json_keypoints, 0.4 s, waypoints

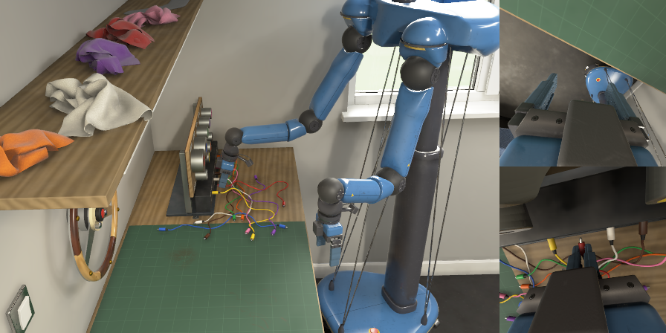R 636 -250 907, 26 -8 -96, -27 -96 0, 11. L 440 386 981, 0 0 -100, 0 -100 0, 94. Base. Camera 968 1509 1958, -22 -85 -48, -96 27 -3
{"right": {"points": [605.0, -240.9, 1022.7, 640.4, -235.3, 907.2, 632.2, -264.8, 907.3]}, "left": {"points": [439.7, 386.2, 1101.4, 439.6, 329.3, 981.4, 439.6, 443.3, 981.4]}, "base": [0.0, 0.0, 0.000]}

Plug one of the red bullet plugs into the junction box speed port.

{"right": {"points": [608.9, -242.0, 1022.1, 643.1, -241.5, 906.6, 637.7, -260.8, 906.7]}, "left": {"points": [439.3, 386.4, 1101.6, 439.2, 329.3, 981.6, 439.2, 443.3, 981.6]}, "base": [0.1, -0.1, 0.000]}
